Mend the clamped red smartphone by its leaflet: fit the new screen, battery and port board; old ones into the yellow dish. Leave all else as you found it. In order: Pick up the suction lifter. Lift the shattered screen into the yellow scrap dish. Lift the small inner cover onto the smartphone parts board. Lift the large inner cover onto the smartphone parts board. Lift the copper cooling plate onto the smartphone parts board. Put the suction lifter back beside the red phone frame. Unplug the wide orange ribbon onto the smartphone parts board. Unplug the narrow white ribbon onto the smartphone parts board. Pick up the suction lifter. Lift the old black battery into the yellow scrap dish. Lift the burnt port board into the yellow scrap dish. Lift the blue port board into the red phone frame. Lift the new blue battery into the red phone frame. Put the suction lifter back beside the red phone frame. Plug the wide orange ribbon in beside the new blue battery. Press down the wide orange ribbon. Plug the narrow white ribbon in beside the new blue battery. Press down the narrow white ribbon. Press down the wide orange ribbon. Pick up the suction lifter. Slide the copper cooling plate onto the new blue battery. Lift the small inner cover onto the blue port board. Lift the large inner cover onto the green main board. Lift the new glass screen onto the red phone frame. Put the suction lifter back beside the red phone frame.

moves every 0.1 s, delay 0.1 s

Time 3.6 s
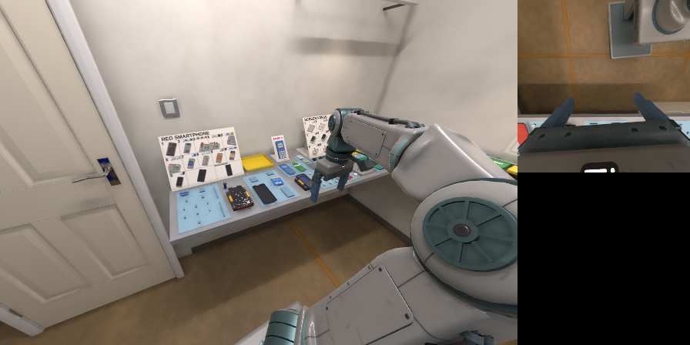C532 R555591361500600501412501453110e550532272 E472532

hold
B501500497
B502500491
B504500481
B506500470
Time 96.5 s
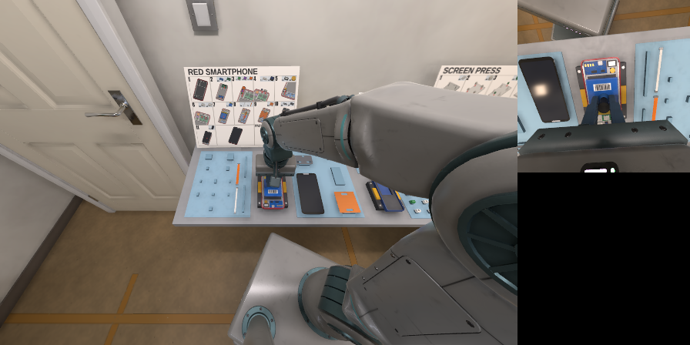C555 R511626326500600501400500501019e539519258 E526555

hold
R500506500
R501511500
R501512500
R500508500
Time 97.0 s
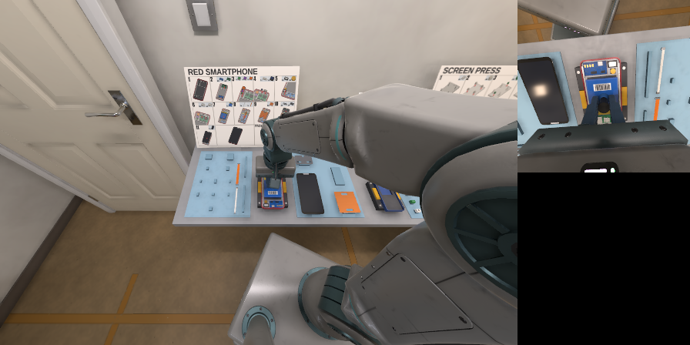C555 R511629326500600501400500501019e537519259 E526555

R500505500
R500503500
R500502500
R500502499
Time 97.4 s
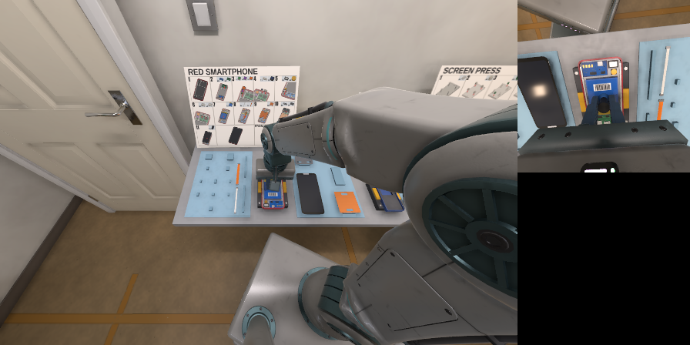C555 R511631326500600501400500502019e536519260 E526555

R499501499
R499501498
R499503499
R500505500
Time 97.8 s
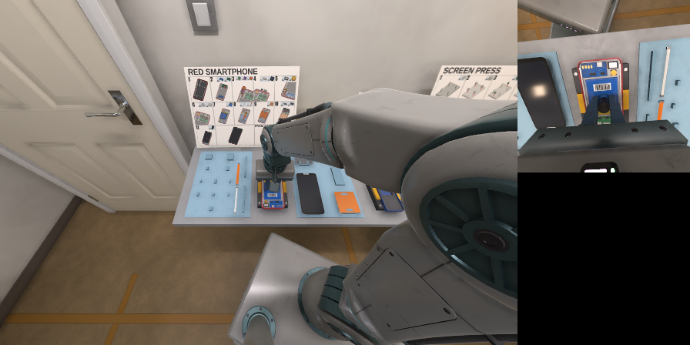C555 R511632326500600501400500501019e536519260 E526555

Re492501501
hold
hold
hold
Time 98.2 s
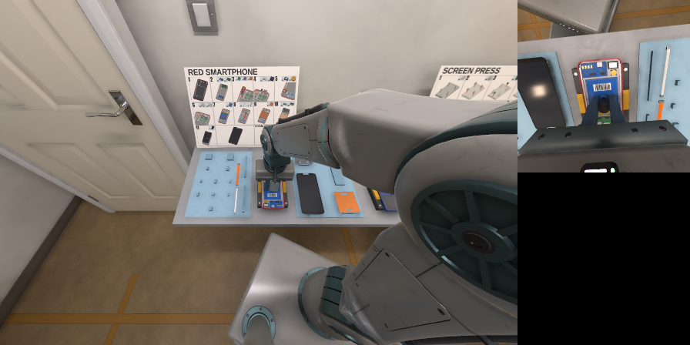C555 R511632326500600501400500501019e534520260 E526555

R500505500500500504500
R501505500500500508500
R501504500500500511500
R501504500500500511500
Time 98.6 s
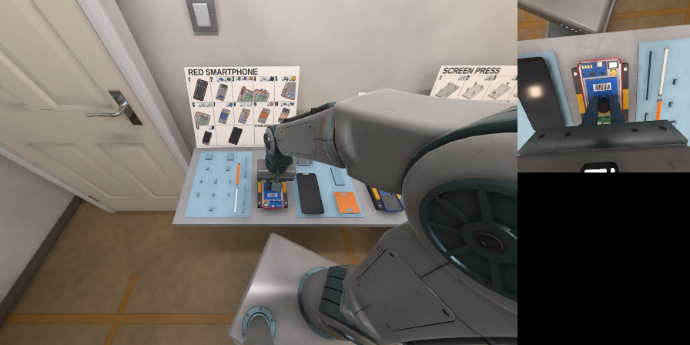C555 R511632326495600501400495501019e536519260 E526555

R501504500500500511500
R501503500500500509500
R501501500500500506500
R501498500500500501500
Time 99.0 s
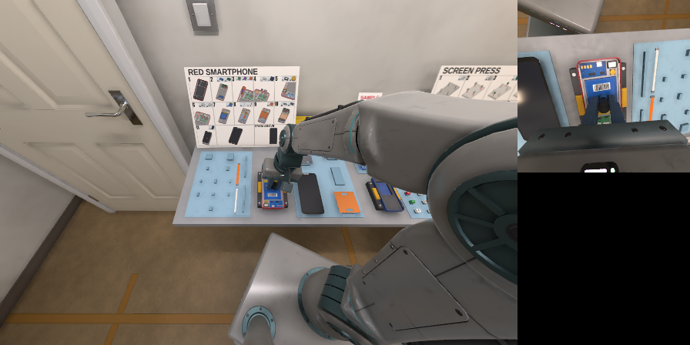C555 R511632326480598501402480501019e539519259 E526555

R500494499499500493500
R499491499500500486500
R499493500500500489500
hold
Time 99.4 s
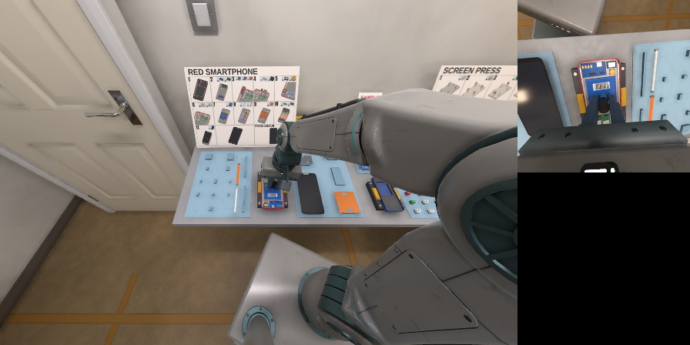C555 R511630326487599501401487501019e540519258 E526555

hold
hold
R499497503
R497494509500500499500
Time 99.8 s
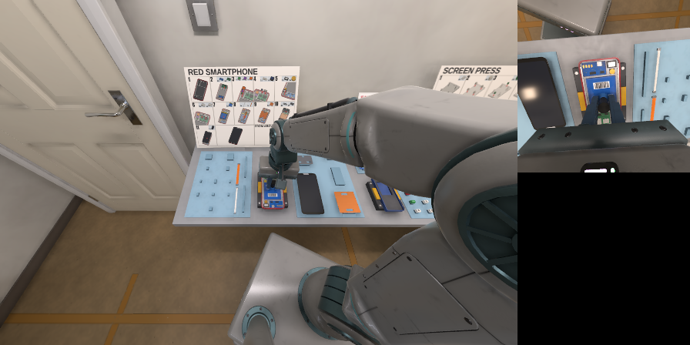C555 R511629326491600501400491501019e539519258 E526555

R493494522500500498500
R490497534500500497500
R487500544500500497500
R485501548501500497500
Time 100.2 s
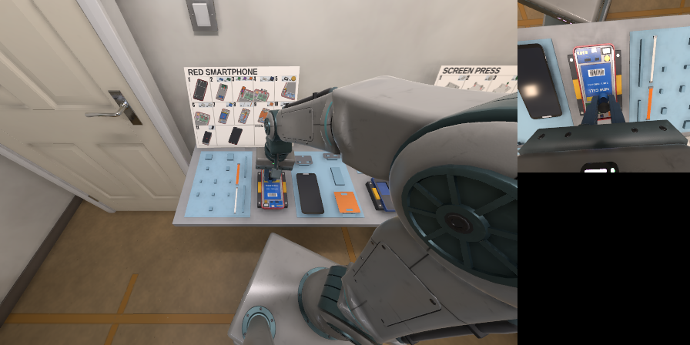C555 R509627334494600500400494501019e532520263 E526555

R485505548501500497500
R486509544500500497500
R490516533500499498500
R494521520501500499500
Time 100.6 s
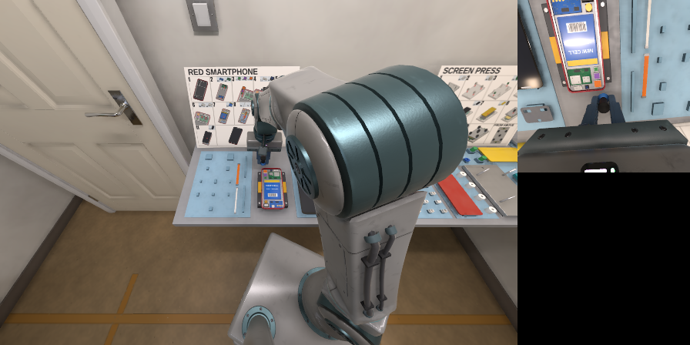C555 R503629354499600500400499501019e517528277 E526555

R498521509501500499500e486511512
R499517503e490508506
R500511500e495504503
R501506499500500500517
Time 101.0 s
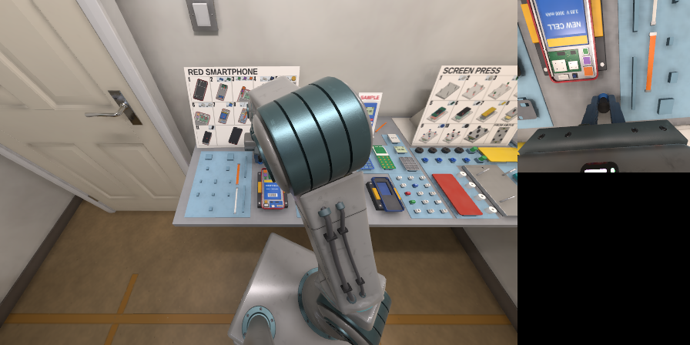C555 R501637359500600501400500501019e511533284 E526555

hold
hold
hold
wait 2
R500494500
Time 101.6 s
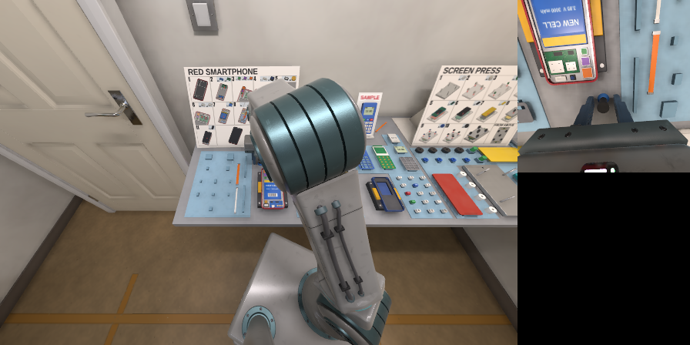C555 R501638359500600500400500501036e511534285 E526555

R500487500
R496477497
R489472493500500500482
R474480484
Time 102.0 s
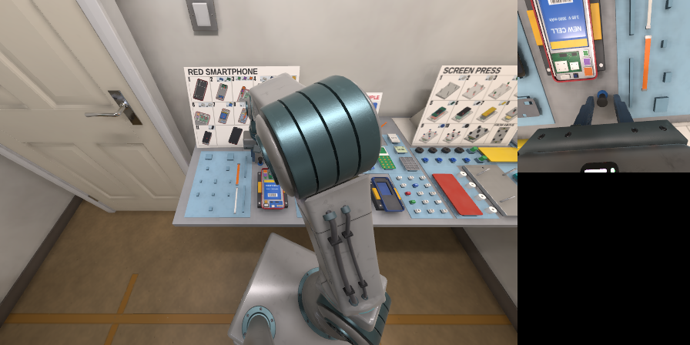C555 R500632358500600501400500501036e512532282 E526555

R462493476
R459503474500500500500
R465507478
R475513484
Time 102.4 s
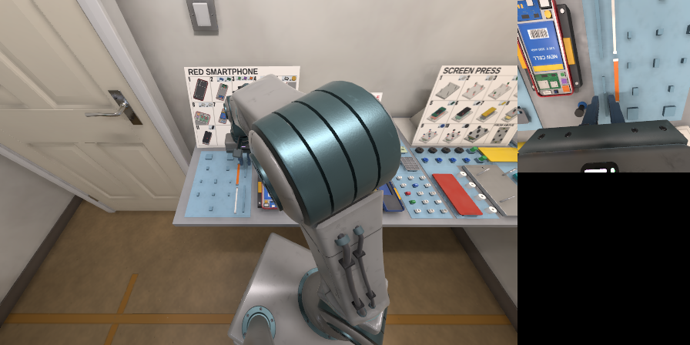C555 R485629350500600501400500501018e511530276 E526555

R484517490e488505498
R493515495e491505500
R499510499e495503501
hold
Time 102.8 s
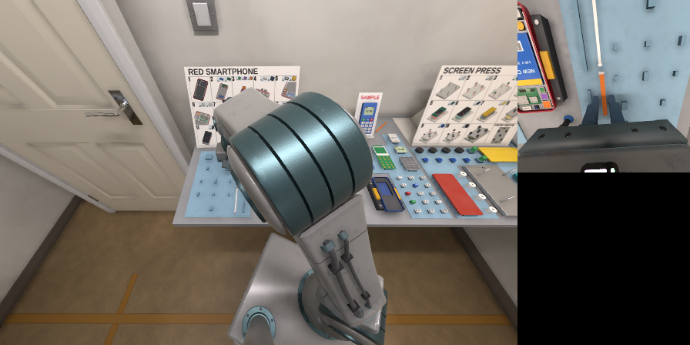C555 R479635346500600501400500501018e507531274 E526555

hold
R500500500
hold
R500501500
R500504500
R500507500
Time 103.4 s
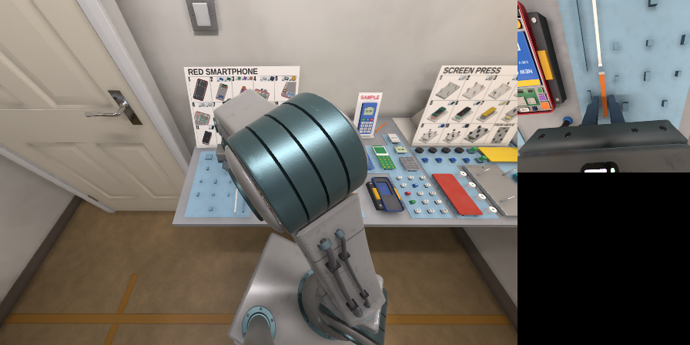C555 R479636346500600501400500501018e506532275 E526555

R500507500
R500505500
hold
hold
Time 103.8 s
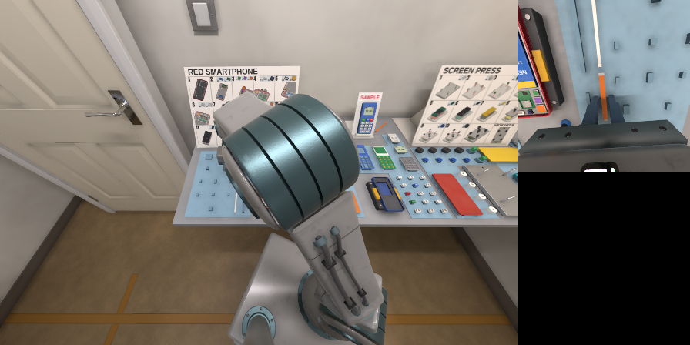C555 R479638346500600501400500501018e505533276 E526555

R500500499500500500490
hold
hold
hold
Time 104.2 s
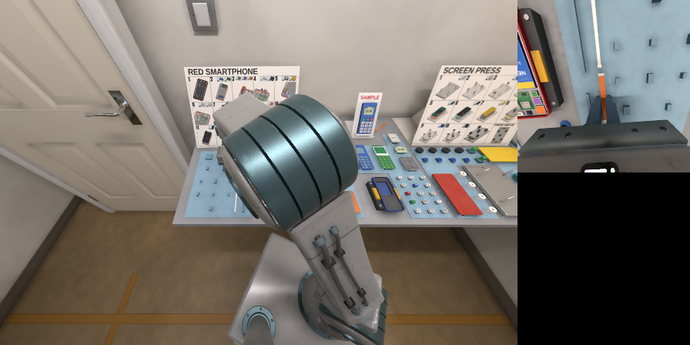C555 R479639346500600501400500501008e505533276 E526555

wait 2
R501498500
R501496500
R500490500
R502485499
R511481494
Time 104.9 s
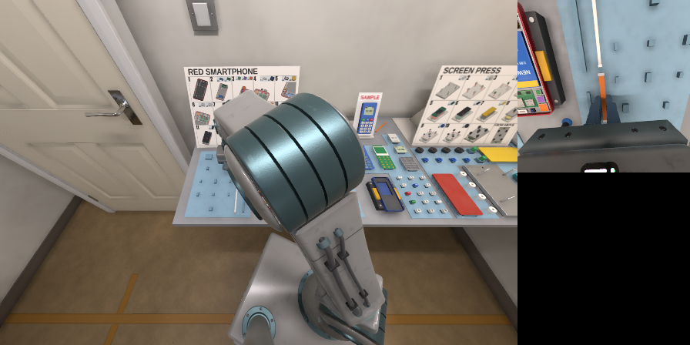C555 R479636346500600501400500501008e506532275 E526555

R523480487
R534486480
R542493477
R545498476
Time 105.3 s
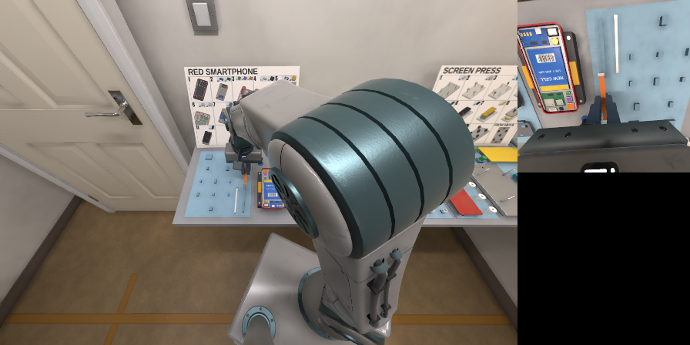C555 R490629340500600501400500501008e515526270 E526555

R543499476
R538500478
R533500482
R526500486
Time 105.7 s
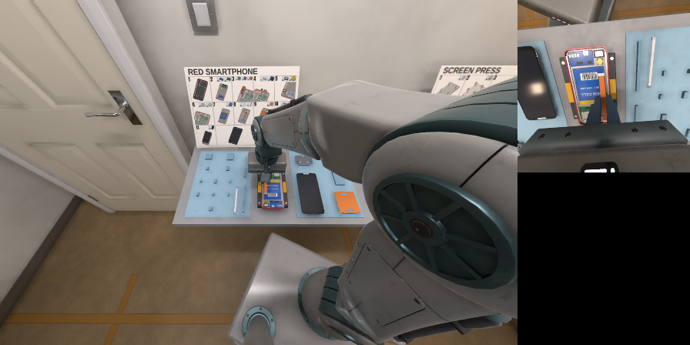C555 R507629330500600501400500501008e530521262 E526555

R520500489
R513501492
R507502496
hold
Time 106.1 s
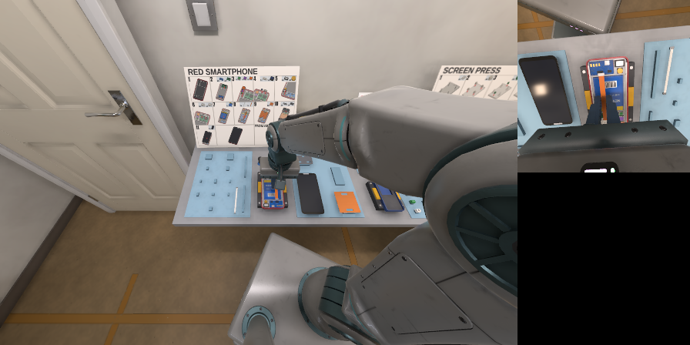C555 R514629326500600501400500501008e538519258 E526555

R501500500
hold
hold
R500505500
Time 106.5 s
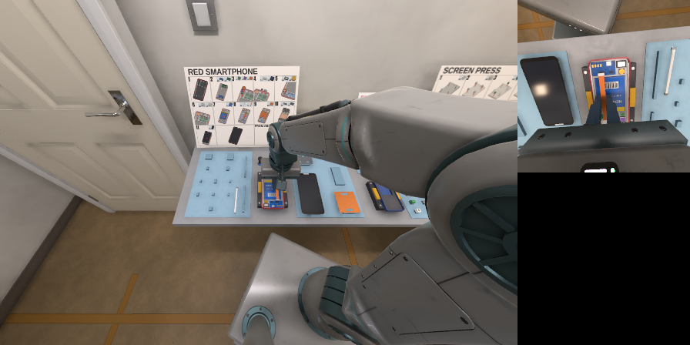C555 R515630326500600501400500501008e538519258 E526555

R500509500
R500509500
R500506500
R500503500
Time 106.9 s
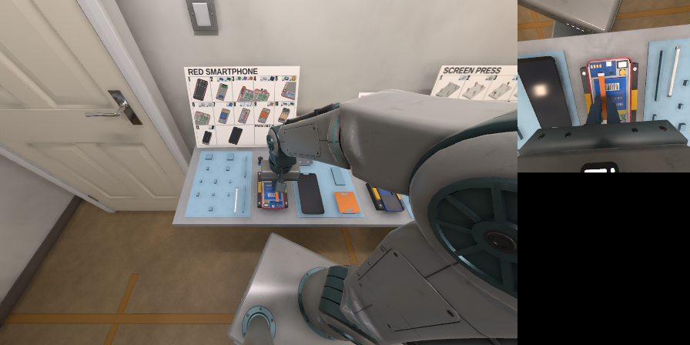C555 R515633326500600501400500501008e536519259 E526555

R500501500500500500504
hold
hold
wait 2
R500498500
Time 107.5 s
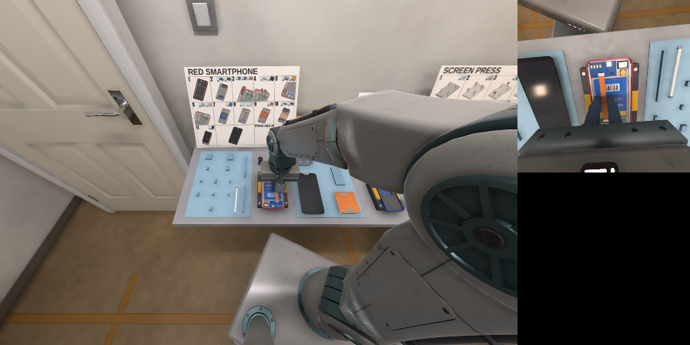C555 R515633326500600501400500501012e536519260 E526555

R499497500
R495497500
R491499500
R492502500
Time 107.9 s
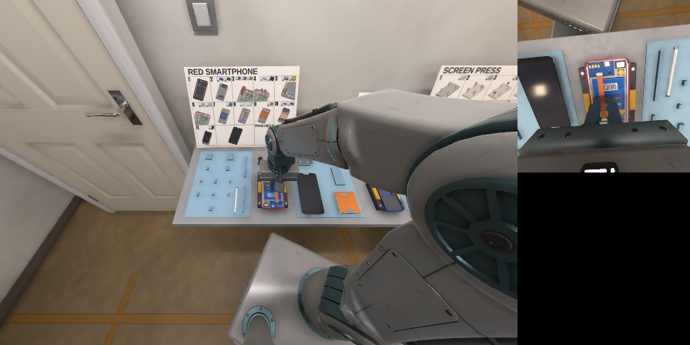C555 R513632326500600501400500501012e536519260 E526555

R497503500
R500504500
R500504500
R500504500
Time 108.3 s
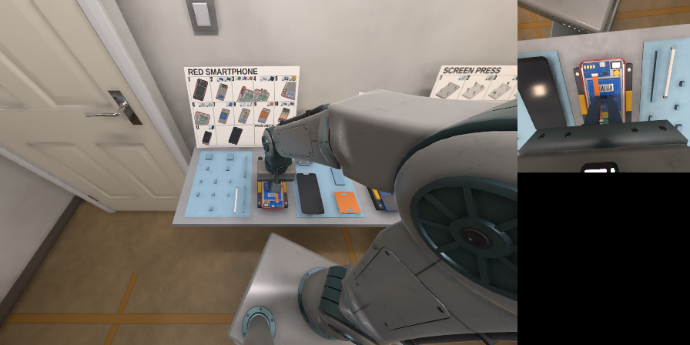C555 R512633326500600501400500501012e534520260 E526555

hold
hold
R500497500
R498491499
R484487496
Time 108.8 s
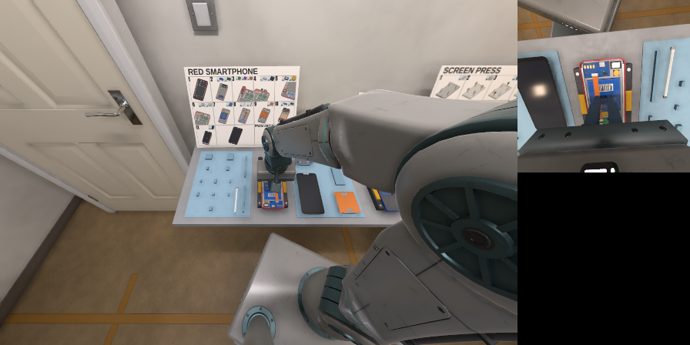C555 R512632326500600501400500501012e535519260 E526555

R468488492
R453493489e485501497
R448498487e477503499
R450503488e474505500
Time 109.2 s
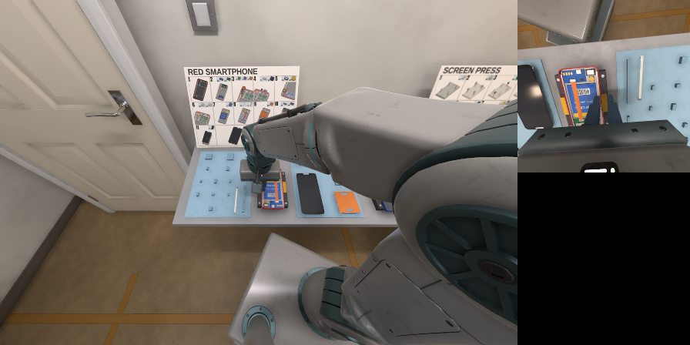C555 R497628322500600501400500501012e533520259 E526555

R457507490
R468512492
R479515495
R490514498
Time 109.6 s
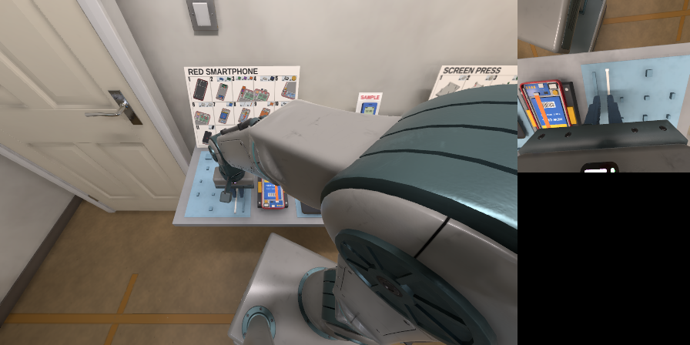C555 R481632319500600501400500501012e523522259 E526555

R497510499
R500505500
R500502500
hold
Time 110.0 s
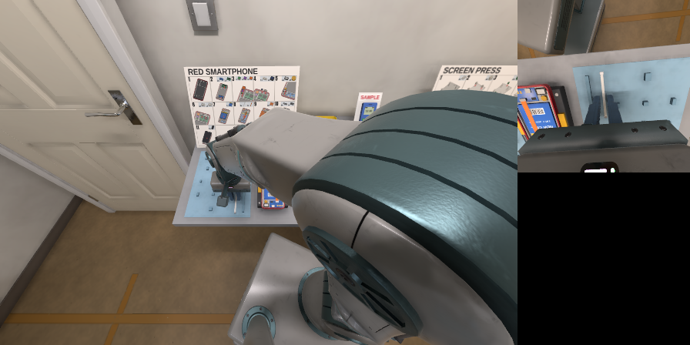C555 R479636318500600501400500501012e519523260 E526555

hold
R501503500
R501507500
R500507500
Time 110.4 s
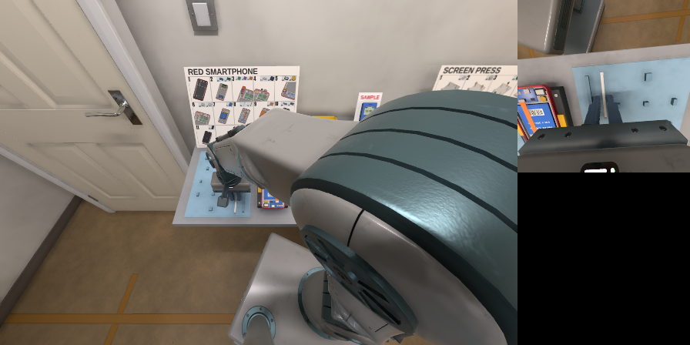C555 R479637318500600501400500501012e518523261 E526555

R500505500
R500503500
hold
hold
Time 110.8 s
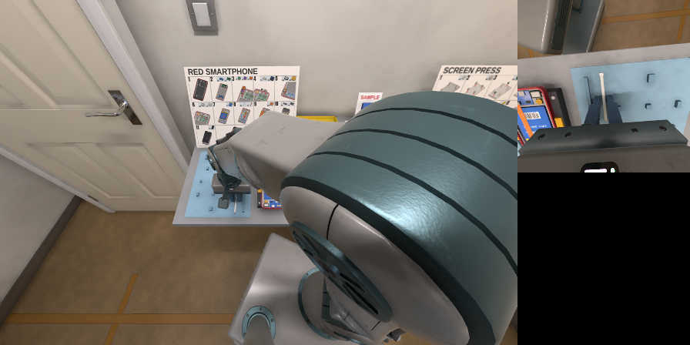C555 R479639318500600501400500501012e517524261 E526555

R500500499500500500494
hold
hold
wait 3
R501498500
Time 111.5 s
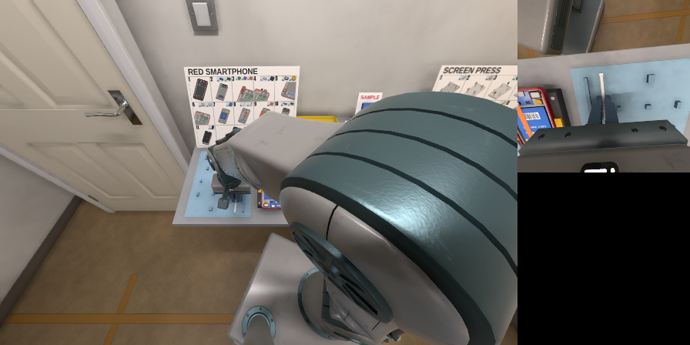C555 R479639318500600501400500501005e517524261 E526555

R501495500
R501490500
R502485501
R513481504
